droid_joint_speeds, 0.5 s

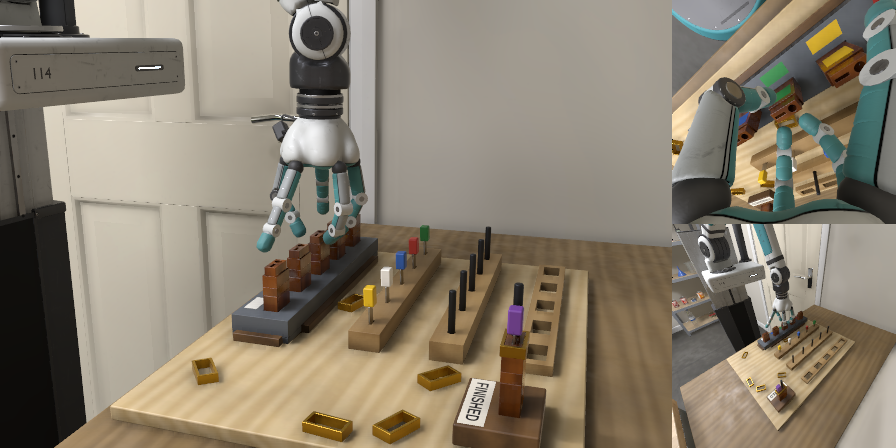R joints -23 34 128 2 19 15, 416 159 102, -3 0 -100, 99 12 -3, 35, tips 0 -26 146, 99 -32 140, 15 20 146, -15 21 146, -99 -32 141. Torso joints 809. Base. Camera 853 -639 343, -44 86 -25, 89 46 -1

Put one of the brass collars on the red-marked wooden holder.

[0.51, -0.16, 0.15, -0.10, 0.01, -0.86, 0.75, 0.000, 0.000, 0.000, 0.018, -0.006, -0.013, -0.002, 0.000, 0.001, 0.000, -0.002, 0.000, -0.011, -0.003, -0.009, 0.000, 0.000, 0.000, 0.000]
